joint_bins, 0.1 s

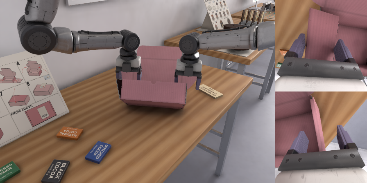R joints -38 17 -35 116 -7 -78 67, 62 -120 929, -5 3 -100, -48 -88 0, 74. L joints 9 31 -78 111 15 -83 49, 178 93 932, 0 0 -100, -47 -88 0, 75. Torso joints 652. Base. Camera -633 305 1351, 83 -25 -49, -30 -95 -1

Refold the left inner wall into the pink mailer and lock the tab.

131 128 130 126 141 123 124 119 128 128 128 128 128 128 128 203 128 128 128 128
